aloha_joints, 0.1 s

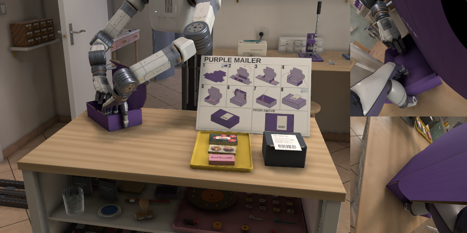R joints 40 18 -65 84 48 -57 -36, 524 15 26, 24 -15 -96, 10 99 -13, 12, tips 15 38 125, 23 64 125, 6 64 124, -10 44 55, -22 42 51. L joints 59 33 -83 55 114 -64 -88, 562 198 19, -7 2 -100, 8 100 1, 61, tips 15 -12 124, 21 -82 126, 4 -92 125, -12 -82 122, -28 -83 109. Torso joints 797. Base. Camera 1350 1332 541, -65 -68 -34, -72 70 -1
[1.023, 0.579, -1.447, 0.953, 1.994, -1.114, -1.532, 0.63, 0.015, -0.012, 0.124, 0.021, -0.082, 0.126, 0.004, -0.092, 0.125, -0.012, -0.082, 0.122, -0.028, -0.083, 0.109, 0.702, 0.322, -1.135, 1.468, 0.831, -0.990, -0.621, 0.12, 0.015, 0.038, 0.125, 0.023, 0.064, 0.125, 0.006, 0.064, 0.124, -0.010, 0.044, 0.055, -0.022, 0.042, 0.051, 0.797, 0.000, 0.000, 0.000]

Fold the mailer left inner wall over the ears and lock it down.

[1.025, 0.577, -1.452, 0.950, 1.988, -1.114, -1.527, 0.64, 0.015, -0.011, 0.124, 0.021, -0.084, 0.126, 0.004, -0.089, 0.125, -0.012, -0.084, 0.122, -0.028, -0.086, 0.109, 0.664, 0.365, -1.101, 1.491, 0.899, -0.899, -0.681, 0.00, 0.016, 0.045, 0.122, 0.023, 0.065, 0.125, 0.006, 0.065, 0.124, -0.011, 0.043, 0.057, -0.021, 0.041, 0.053, 0.797, 0.000, 0.000, 0.001]
